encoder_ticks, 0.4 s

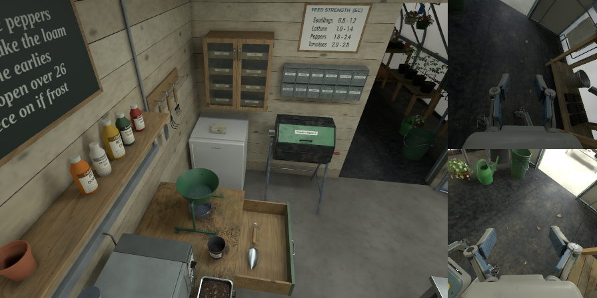R joints -21 -8 12 114 41 -52 105, 396 -186 768, 75 37 -55, 58 -77 26, 96. L joints -25 -2 4 115 -140 44 -18, 382 157 765, 75 -40 -54, -14 -88 45, 48. Torso joints 412. Base. Camera 4510 -1929 2193, -80 -6 -60, -6 100 -1
1811,1953,2188,3350,2517,1456,3246,96,1768,2022,2088,3356,455,2547,1844,48,412,0,0,2048

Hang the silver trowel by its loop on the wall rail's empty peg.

1810,1953,2188,3351,2517,1456,3246,96,1767,2023,2088,3357,456,2546,1843,48,412,125,17,2049
